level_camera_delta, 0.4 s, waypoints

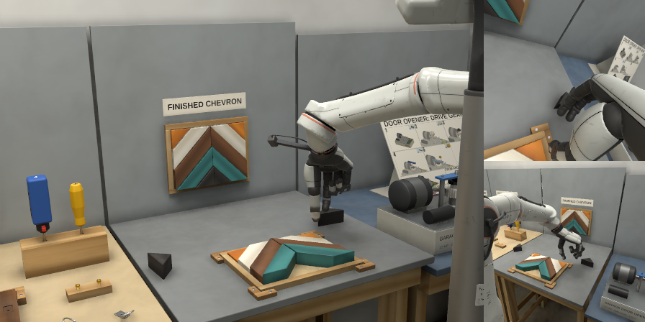R 187 452 1277, -1 100 2, 31 -1 95, 50, tips 21 31 176, 34 102 178, 9 103 178, -14 57 94, -30 55 85. Base. Camera 533, -1 24 97, 100 3 0

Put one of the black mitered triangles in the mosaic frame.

R538506568501443498499t500500500m500499499r500500500l500500500 B500500500
